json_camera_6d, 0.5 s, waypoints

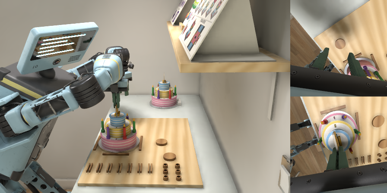R -132 40 1315, 3 95 32, 100 -1 -6, 3. L -121 -23 1569, 3 95 32, 67 22 -71, 50. Base. Camera 676, -2 -95 -32
{"right": {"position": [-0.132, 0.040, 1.315], "rotation": [0.055, -0.320, 0.946, 0.998, -0.007, -0.061], "gripper": 0.003}, "left": {"position": [-0.121, -0.023, 1.569], "rotation": [0.741, -0.235, 0.630, 0.671, 0.222, -0.707], "gripper": 0.050}, "base": [0.000, 0.000, 0.000]}

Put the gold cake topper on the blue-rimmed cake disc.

{"right": {"position": [-0.132, 0.040, 1.315], "rotation": [0.055, -0.320, 0.946, 0.998, -0.007, -0.060], "gripper": 0.016}, "left": {"position": [-0.121, -0.023, 1.569], "rotation": [0.741, -0.237, 0.629, 0.671, 0.223, -0.707], "gripper": 0.050}, "base": [0.000, 0.000, -0.001]}
